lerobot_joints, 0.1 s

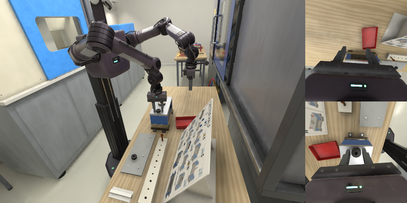R joints 109 20 -129 104 -54 10 -118, 447 -93 145, 0 0 -100, -94 -34 0, 37. L joints 107 14 -119 69 -72 24 -21, 589 105 238, 0 0 -100, 25 -97 0, 62. Torso joints 857. Base. Camera 806 -739 624, -45 75 -49, 88 47 -10
{"right_j1.pos": 109.1, "right_j2.pos": 19.8, "right_j3.pos": -129.4, "right_j4.pos": 104.3, "right_j5.pos": -54.5, "right_j6.pos": 9.6, "right_j7.pos": -118.5, "right_grip.pos": 33, "left_j1.pos": 107.3, "left_j2.pos": 13.5, "left_j3.pos": -119.1, "left_j4.pos": 68.8, "left_j5.pos": -72.4, "left_j6.pos": 24.1, "left_j7.pos": -20.9, "left_grip.pos": 56, "t1.pos": 857.2, "forward.pos": 0.0, "left.pos": 0.0, "turn_left.pos": 0.0}

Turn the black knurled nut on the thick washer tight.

{"right_j1.pos": 109.7, "right_j2.pos": 19.4, "right_j3.pos": -130.1, "right_j4.pos": 104.5, "right_j5.pos": -53.7, "right_j6.pos": 10.0, "right_j7.pos": -143.3, "right_grip.pos": 33, "left_j1.pos": 107.3, "left_j2.pos": 13.5, "left_j3.pos": -119.1, "left_j4.pos": 68.8, "left_j5.pos": -72.4, "left_j6.pos": 24.2, "left_j7.pos": -21.0, "left_grip.pos": 56, "t1.pos": 857.3, "forward.pos": 0.0, "left.pos": -0.1, "turn_left.pos": 0.0}
